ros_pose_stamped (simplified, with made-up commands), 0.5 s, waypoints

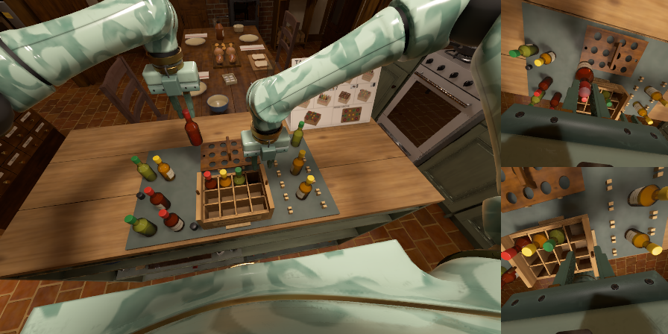R 387 -91 178, 1 1 -100, 1 -100 -1, 34. L 525 102 278, 0 1 -100, 0 -100 -1, 20. Base. Camera 111 -12 572, 57 -9 -82, -16 -99 0
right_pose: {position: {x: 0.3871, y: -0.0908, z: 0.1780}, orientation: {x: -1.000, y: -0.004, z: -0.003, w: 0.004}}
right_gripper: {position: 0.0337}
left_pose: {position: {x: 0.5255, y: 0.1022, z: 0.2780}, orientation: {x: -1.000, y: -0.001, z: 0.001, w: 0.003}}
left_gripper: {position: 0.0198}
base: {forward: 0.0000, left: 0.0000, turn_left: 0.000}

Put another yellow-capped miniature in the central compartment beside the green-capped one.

right_pose: {position: {x: 0.3485, y: -0.2289, z: 0.1716}, orientation: {x: -1.000, y: -0.004, z: -0.001, w: 0.001}}
left_pose: {position: {x: 0.4234, y: -0.0428, z: 0.2841}, orientation: {x: -1.000, y: 0.000, z: 0.004, w: 0.002}}
left_gripper: {position: 0.0000}
base: {forward: 0.0000, left: -0.0002, turn_left: 0.000}
